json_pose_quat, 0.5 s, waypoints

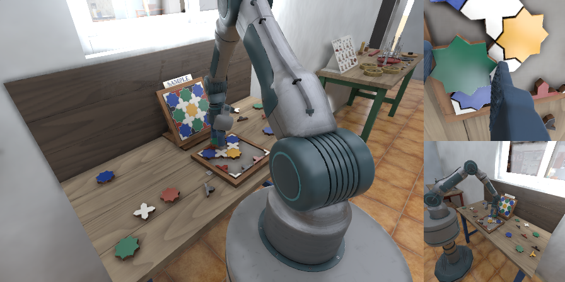R 560 -63 68, -20 1 -98, -98 3 20, 65. Base. Camera -172 272 611, 78 -31 -55, -40 -92 -4
{"arm": {"position": [0.560, -0.063, 0.068], "rotation": [0.068, 0.691, -0.716, -0.075], "gripper": 0.065}, "base": [0.000, 0.000, 0.000]}

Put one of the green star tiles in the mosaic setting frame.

{"arm": {"position": [0.563, -0.078, 0.058], "rotation": [0.069, 0.688, -0.720, -0.068], "gripper": 0.055}, "base": [0.000, 0.001, 0.000]}
